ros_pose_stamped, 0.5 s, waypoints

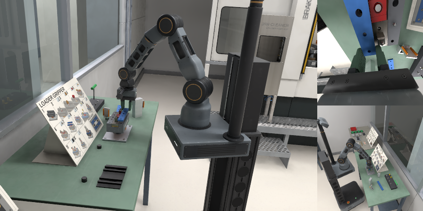R 356 -245 981, 0 0 -100, 96 -29 0, 28. Base. Camera 512 1152 1516, -22 -91 -34, -98 21 6
pose: {position: {x: 0.3565, y: -0.2449, z: 0.9805}, orientation: {x: 0.803, y: 0.596, z: -0.002, w: 0.000}}
gripper: {position: 0.0277}
base: {forward: 0.0000, left: 0.0000, turn_left: 0.000}

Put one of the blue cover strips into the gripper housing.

pose: {position: {x: 0.3554, y: -0.2448, z: 0.9761}, orientation: {x: 0.803, y: 0.596, z: -0.001, w: 0.000}}
gripper: {position: 0.0157}
